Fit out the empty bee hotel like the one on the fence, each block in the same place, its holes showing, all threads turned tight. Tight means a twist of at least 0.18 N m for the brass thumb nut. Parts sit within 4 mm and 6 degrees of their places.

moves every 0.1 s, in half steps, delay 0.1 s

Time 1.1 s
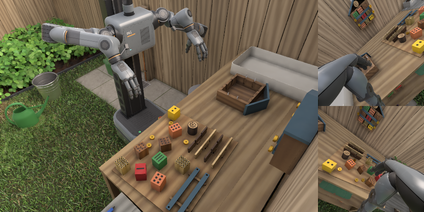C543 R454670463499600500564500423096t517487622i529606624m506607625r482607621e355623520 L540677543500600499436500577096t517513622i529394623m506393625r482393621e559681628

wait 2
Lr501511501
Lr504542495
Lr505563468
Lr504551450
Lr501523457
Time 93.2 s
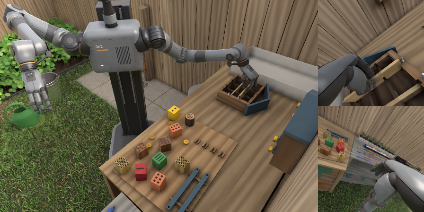C543 R368657432500600500537500407096t517487622i529606623m506607625r482607621e312604531 L615716512501600496427503568001t517462623i524444625m506445624r486457556e522692569

L501504498
hold
L504506497
hold
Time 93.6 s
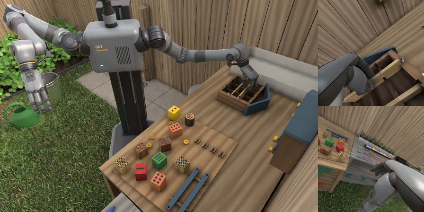C543 R368657432500600500537500407096t517487622i529606623m506607625r482607621e312604531 L616716511501600496427503568001t517462623i524444625m506445624r486457556e522692569

L504506497
hold
hold
L500502500
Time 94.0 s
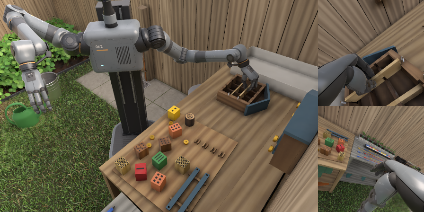C543 R368657432500600500537500407096t517487622i529606623m506607625r482607621e312604531 L616717511501600496427503568001t516463623i524445624m506445624r486457556e523692569

L497504501
L497508501
L499510502
L500510500
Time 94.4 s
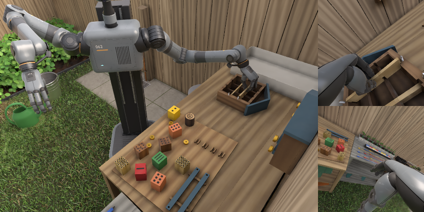C543 R368657431500600500537500407096t517487622i529606623m506607625r482607621e312604531 L616718511501600496427503568001t516463623i524445624m506445624r486457556e522693569

L500510500
L500512500
L500512500
L499512502
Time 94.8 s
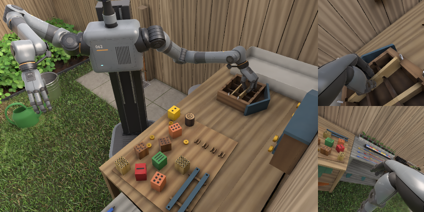C543 R368657432500600500537500407096t517487622i529606623m506607625r482607621e312604531 L616719511501600496427504568001t516463623i524445624m506445624r486457556e522693568

L500514504
L499514502
L496514498
L497516496
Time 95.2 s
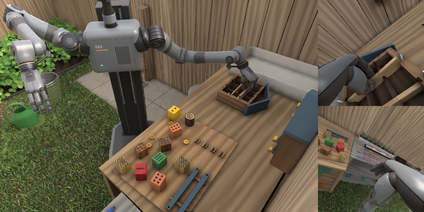C543 R367657432500600500537500407096t517487622i529606623m506607625r482607621e312604531 L616719511502600496427504568001t516462623i524445624m506445624r486457556e521693568

L500516496
L503516499
L504518502
hold
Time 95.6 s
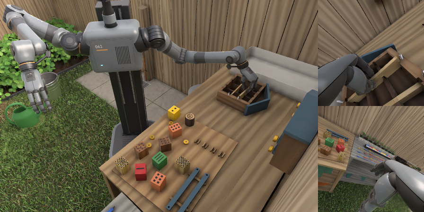C543 R367657432501600500537500407096t517487622i529606623m506607625r482607621e312604531 L616719511501600496427504568001t516463623i524445624m506445624r486457556e522693568

L503504499500500500500
L503504499502500501500
hold
L500504500
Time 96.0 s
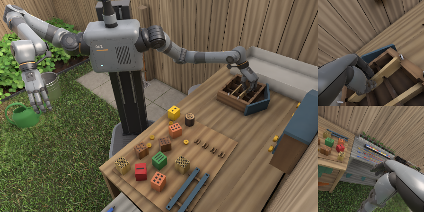C543 R368657432500600500537500407096t517487622i529606623m506607625r482607621e312604531 L616719511501600496427503568001t516463623i524445624m506445624r486457556e522693568

L500504500500500500500
hold
hold
L499496502
L497488501
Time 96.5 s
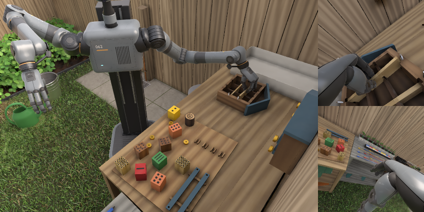C543 R368657432500600500537500407096t517487622i529606623m506607625r482607621e312604531 L616719511501600496427503568001t516463623i524445624m506445624r486457556e522693568

L500480500
L500478500
L500482500
hold
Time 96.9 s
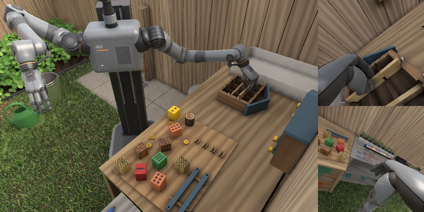C543 R368657432500600500537500407096t517487622i529606623m506607625r482607621e312604531 L616716511501600496427503568001t516463623i524445624m506445624r486457556e523692569

hold
hold
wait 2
L500500500503500499500
L498500499505500496500
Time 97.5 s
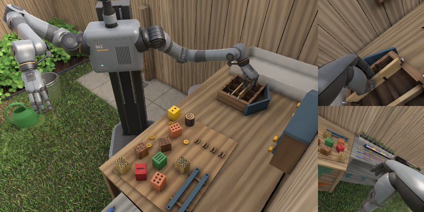C543 R368657432500600500537500407096t517487622i529606623m506607625r482607621e312604531 L616715511501600496427503568001t516463623i524445624m506445624r486457556e523692569

L497502501505500494500
L499502502505500494500
L499502502505500496500
L499502502505500496500
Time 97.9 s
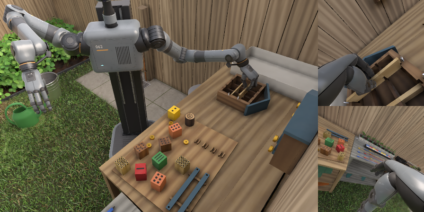C543 R368657431500600500537500407096t517487622i529606623m506607625r482607621e312604531 L616715511505600500427503569001t516463623i524445624m506445624r486457556e522692569

L497502501505500494500
L499502502505500494500t506468484i498521489
L499502502
L499504502
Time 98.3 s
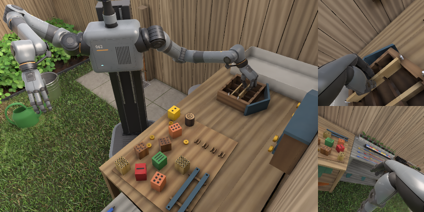C543 R368657432500600500537500407096t517487622i529606623m506607625r482607621e312604531 L616716512509600504427504569001t516463623i524445624m506445624r486457556e521692570

L500504500
L501504498
L502504496
hold
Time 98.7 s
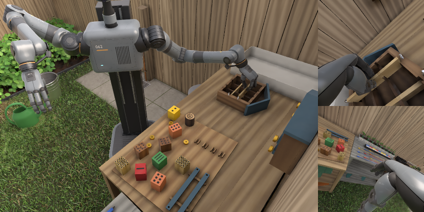C543 R368657432500600500537500407096t517487622i529606623m506607625r482607621e312604531 L616716512509600504427504569001t516463623i524445624m506445624r486457556e521692570

L504504497
L504504497
hold
hold
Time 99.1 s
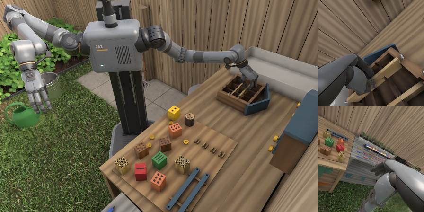C543 R368657432500600500537500407096t517487622i529606623m506607625r482607621e312604531 L616716511509600504427504569001t516463623i524445624m506445624r486457556e522692570

L501506498
L500508500
L496510500
L494510499
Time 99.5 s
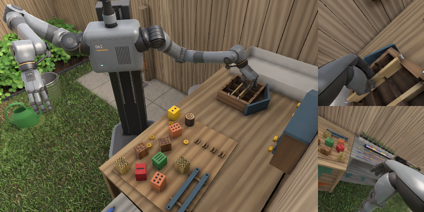C543 R368657432500600500537500407096t517487622i529606623m506607625r482607621e312604531 L616716511509599504427504569001t516463623i524445624m506445624r486457556e521693570

L495510497
L496508498498500504500
hold
L497502496
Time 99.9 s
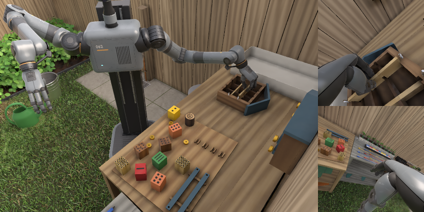C543 R368657432500600500537500407096t517487622i529606623m506607625r482607621e312604531 L616717512508600503427504569001t516463623i524445624m506445624r486457556e521693570

L498504495
hold
L498502495
L499502493
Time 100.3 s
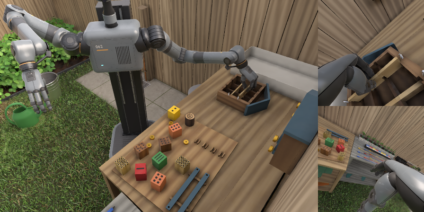C543 R368657432500600500537500407096t517487622i529606623m506607625r482607621e312604531 L616717512508600503427504569001t516463623i524445624m506445624r486457556e521693570

hold
hold
L497504496497500501500
hold
L498508499499500502500
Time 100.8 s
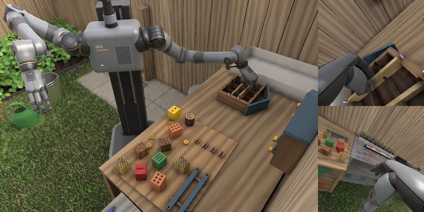C543 R368657432500600500537500407096t517487622i529606623m506607625r482607621e312604531 L616717512507600502427504568001t516463623i524445624m506445624r486457556e521693569

L498512499
L498514499
L499520497
L499524497
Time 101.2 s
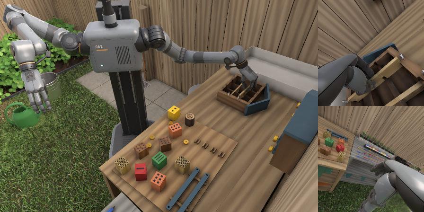C543 R367657432500600500537500407096t517487622i529606623m506607625r482607621e312604531 L616717512508600502427504568001t516463623i524445624m506445624r486457556e521693569

L503502499500500500500
L501502498
L501504498
hold
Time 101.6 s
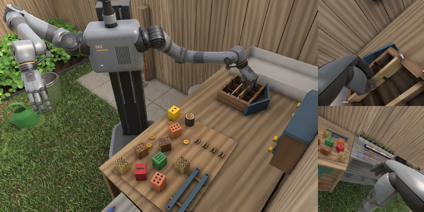C543 R368657432500600500537500407096t517487622i529606623m506607625r482607621e312604531 L616717512508600502427504568002t516463623i524445624m506445624r486457556e521693569

hold
hold
L498498499501500503500
L498492499
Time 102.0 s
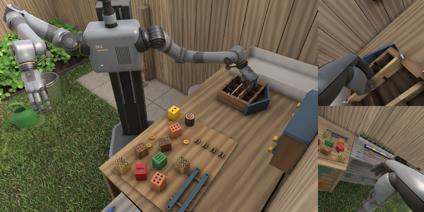C543 R368657432500600500537500407096t517487622i529606623m506607625r482607621e312604531 L616717512508600502427504568002t516463623i524445624m506445624r486457556e521693569

L498486499
L500486500
L500490500
hold
